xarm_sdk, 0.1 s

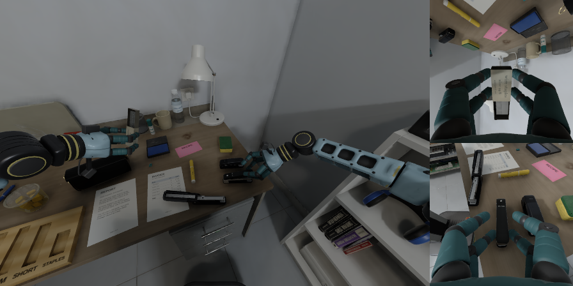R 495 -131 75, -1 77 -64, 100 1 0, 35, tips 18 -26 131, 19 26 131, -19 19 133, -19 -15 132. L 491 272 243, 79 -37 -49, 43 90 1, 29, tips 19 22 131, 19 -23 131, -19 -22 131, -19 23 131. Base. Head 0 42. Camera 136 0 543, 74 0 -67, 0 -100 0
right.set_servo_cartesian([494.9, -130.6, 75.2, -180.0, -50.1, 90.7])
right.set_gripper_position(270)
right.move_thumb(18.5, -25.9, 131.0)
right.move_index(18.6, 25.8, 131.1)
right.move_middle(-18.6, 19.2, 132.9)
right.move_ring(-18.6, -15.4, 131.8)
left.set_servo_cartesian([490.6, 271.6, 243.1, 178.7, 60.7, 153.1])
left.set_gripper_position(219)
left.move_thumb(18.6, 22.4, 130.6)
left.move_index(18.6, -22.5, 130.6)
left.move_middle(-18.6, -22.1, 130.5)
left.move_ring(-18.6, 22.8, 130.5)
base.move(0.0, 0.0, 0.0)
head.move(0.1, 41.9)

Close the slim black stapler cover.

right.set_servo_cartesian([494.9, -133.4, 60.6, -180.0, -49.9, 90.7])
right.set_gripper_position(269)
right.move_thumb(18.5, -25.6, 130.9)
right.move_index(18.6, 25.9, 131.0)
right.move_middle(-18.6, 12.5, 131.1)
right.move_ring(-18.6, -7.6, 129.2)
left.set_servo_cartesian([490.6, 271.8, 243.2, 178.6, 60.7, 153.1])
left.set_gripper_position(107)
left.move_thumb(18.6, 16.2, 128.8)
left.move_index(17.6, -13.7, 127.7)
left.move_middle(-19.6, -13.3, 127.8)
left.move_ring(-19.6, 14.6, 128.4)
head.move(0.1, 42.0)
